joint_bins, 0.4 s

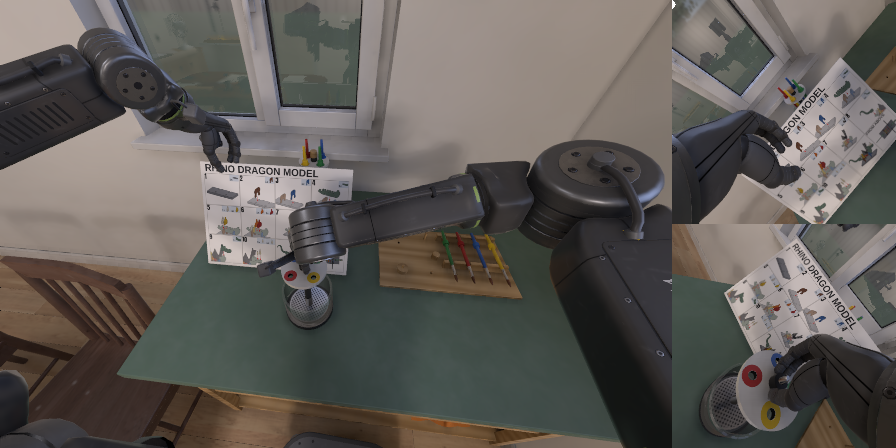R joints 102 7 -103 110 59 -68 84, 426 122 988, 0 -2 -100, 87 49 -1, 20, tips 12 22 105, 20 54 105, 5 55 105, -8 36 47, -18 34 43. L joints 123 65 -104 105 89 -70 31, 534 291 1151, 0 0 -100, -98 17 0, 26, tips 13 -20 104, 20 -59 105, 5 -58 105, -8 -34 56, -18 -33 50. Torso joints 721. Base. Camera 135 13 1395, 71 10 -69, 14 -99 0

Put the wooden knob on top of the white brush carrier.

144 141 143 131 152 120 116 95 128 126 128 128 131 128 128 131 128 128 127 134 128 127 133 128 128 128 128 128 128 128 82 128 128 128 128 128 128 128 128 128 128 128 128 128 128 128 128 128 128 128
